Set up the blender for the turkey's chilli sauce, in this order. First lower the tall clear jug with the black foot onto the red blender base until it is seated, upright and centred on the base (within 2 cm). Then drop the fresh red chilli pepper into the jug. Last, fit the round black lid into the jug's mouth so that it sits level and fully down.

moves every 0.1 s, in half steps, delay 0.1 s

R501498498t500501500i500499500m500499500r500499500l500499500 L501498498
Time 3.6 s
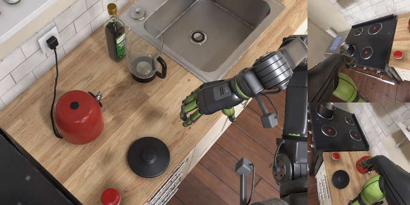C563 R537717349499600500400499494096t515488623i521606624m504606625r487607622l472604602e602714397 L523711282500600500600500506096t515512623i521394624m504394625r487393622l472396602e559689211

R499500502500502500500t500512501i500488501m500488500r500488500l500491505
R496504507502506501500t500511501i500487501l500492504
R489510521503514503500t500514501i500487501m500488500r500489500
R482516534505522505500t500513500i500488500m500488500r500488500l501490503
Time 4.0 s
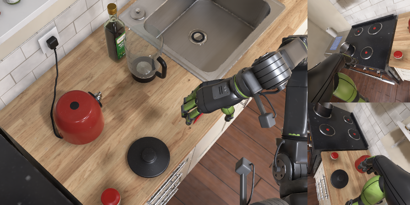C563 R536718351499600501400499497081t515499624i521593625m504596625r488596622l472596607e602714397 L523711282500600500600500506096t515512623i521394624m504394625r487393622l472396602e559689211

R475520548508528506500t500513500i500489500m500488500r500488500l500487502
R469524556508532508500t500512500i500490500m500488500r500488500l500487501
R466526561508534508500t500505500i500495500l500495499
R466526561510536508500t501510499i500495499m500498499r500494500l500498499
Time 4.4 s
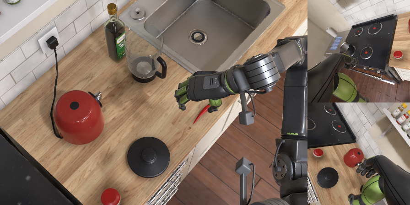C563 R530723362495600506402493519052t515513624i521580626m504581625r488582622l473580610e602718399 L523711282500600500600500506096t515512623i521394624m504394625r487393622l472396602e559689211

R467524563510536508500t500502500i500495500m500495500r500495500l500498500
R465524563510536508500t500503500
R465524563511536510500t500511499i500493500m500496500
R466522561511536510500t502526493i500486497m500493498
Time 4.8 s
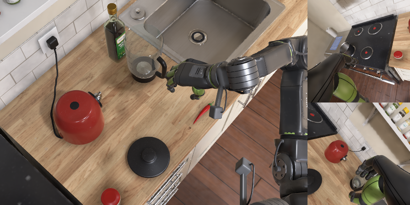C563 R522728377492599515411486544043t515518624i521575626m504576625r488576622l473578609e601721401 L523711282500600500600500506096t515512623i521394624m504394625r487393622l472396602e559689211

R467522563510536508500t500499500i500501500m500499500
R465524563508538508500e484502500
R465524563509538510500m500503501e480502501
R467526563510536508500
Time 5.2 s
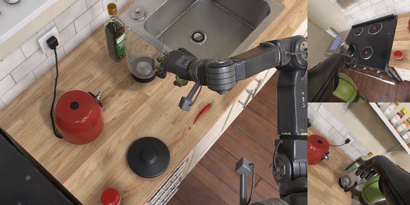C563 R514734392491597523428478565036t515522624i521574625m504574625r488576622l473578609e598722401 L523711282500600500600500506096t515512623i521394624m504394625r487393622l472396602e559689211

R467524563510536508500
R466526561511536510500t500499500
R466526561511536510500
R469528562510536508500
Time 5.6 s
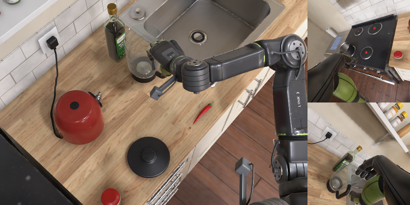C563 R506740406492594532449469580041t515519624i521575626m504575625r488576622l473578609e593719400 L523711282500600500600500506096t515512623i521394624m504394625r487393622l472396602e559689211

R469532562508536508500
R468534560509536510500
R470536560511536510500e445498486
R472538557511536510500
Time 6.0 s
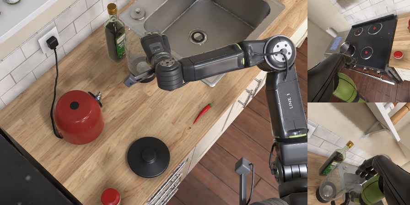C563 R498747420497592539474461588041t515519624i521575626m504575625r488576622l473578609e584715396 L523711282500600500600500506096t515512623i521394624m504394625r487393622l472396602e559689211

R475542554510534508500
R475542548510532508500
R481546538508528508500
R488548526506520507500
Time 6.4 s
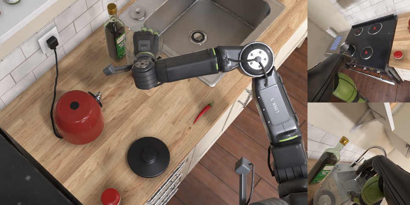C563 R492757431502589545499455589041t515519624i521575626m504575625r488576622l473578609e570715392 L522711282500600500600500506096t515512623i521394624m504394625r487393622l472396602e559689211

R496546516503512503500
R500538506
R502528499501502502500
R503518497
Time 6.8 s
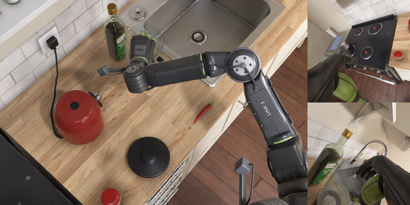C563 R490767435504588547507453588041t515519624i521575626m504575625r488576622l473578609e563719390 L523711282500600500600500506096t515512623i521394624m504394625r487393622l472396602e559689211

R503510497
hold
hold
hold
hold
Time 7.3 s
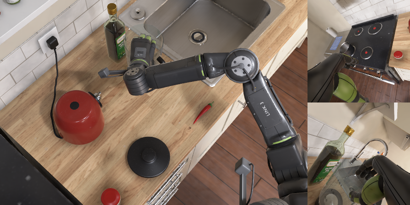C563 R490770435503588547507453588041t515519624i521575626m504575625r488576622l473578609e562720390 L523711282500600500600500506096t515512623i521394624m504394625r487393622l472396602e559689211

hold
R505494497
R505492495
hold
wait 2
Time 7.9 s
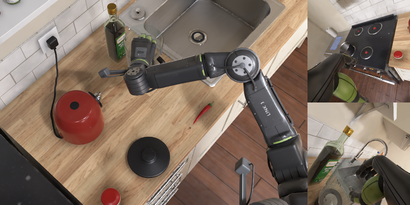C563 R490769434503588547507453588041t515519624i521575626m504575625r488576622l473578609e563719390 L523711282500600500600500506096t515512623i521394624m504394625r487393622l472396602e559689211

R503500495
R502504493
R501510489
R501514487
R503518487e492512502
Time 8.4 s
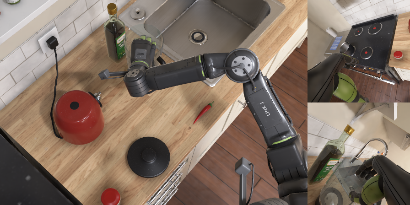C563 R490771433504588547507453588041t515519624i521575626m504575625r488576622l473578609e562720390 L523711282500600500600500506096t515512623i521394624m504394625r487393622l472396602e559689211

R504520491e493514504
R503520495
R501516498500500500500
R503510497
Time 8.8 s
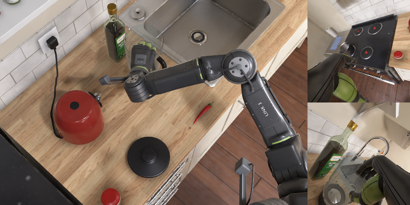C563 R490776432504588547507453588041t515519624i521575626m504575625r488576622l473578609e561721391 L523711282500600500600500506096t515512623i521394624m504394625r487393622l472396602e559689211

R503504497
hold
hold
hold
